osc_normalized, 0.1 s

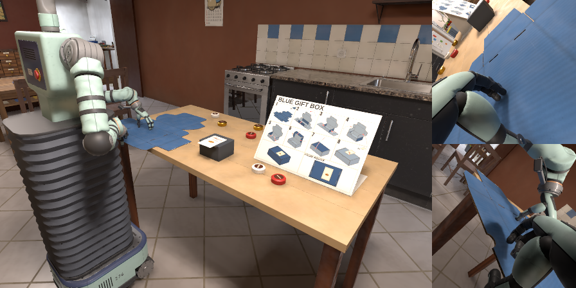R 226 -32 -1, 24 22 -94, 69 64 33, 28, tips 13 11 91, 13 68 91, 5 36 63. L 394 36 14, 1 -1 -100, -27 96 -2, 71, tips 13 3 104, 18 -80 105, 4 -81 105. Base. Camera -392 -1217 545, 68 61 -41, 67 -74 1

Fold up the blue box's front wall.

[0.042, -0.001, 0.018, -0.017, 0.019, 0.000, 0.31, 0.000, 0.000, 0.000, 0.000, 0.000, 0.000, 0.000, 0.000, 0.000, 0.000, 0.000, 0.000, 0.000, 0.000, 0.000, -0.39, 0.000, 0.000, 0.000, 0.000, 0.000, 0.000, 0.000, 0.000, 0.000, 0.000, 0.000, 0.000]
